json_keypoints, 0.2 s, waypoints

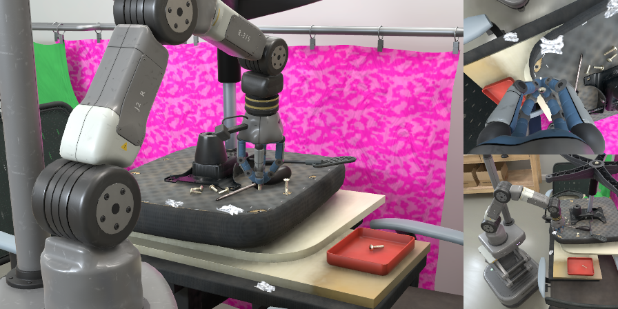R 337 300 187, 1 17 -99, 35 92 16, 0, tips 0 -5 123, 7 0 123, 0 8 124, -6 0 123. Camera 4 -882 533, 22 94 -24, 97 -24 -2
{"arm": {"points": [335.9, 279.8, 304.8, 333.5, 290.6, 184.9, 340.7, 309.2, 188.1], "thumb": [0.0, -5.4, 123.1], "index": [7.2, 0.0, 122.8], "middle": [0.0, 8.2, 124.1], "ring": [-6.5, 0.0, 122.7]}}

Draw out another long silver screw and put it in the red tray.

{"arm": {"points": [348.5, 275.9, 304.5, 348.4, 286.9, 184.6, 355.4, 305.3, 188.0], "thumb": [0.0, 5.4, 116.4], "index": [-9.6, 0.0, 111.8], "middle": [0.0, -11.4, 112.1], "ring": [9.4, 0.0, 112.8]}}
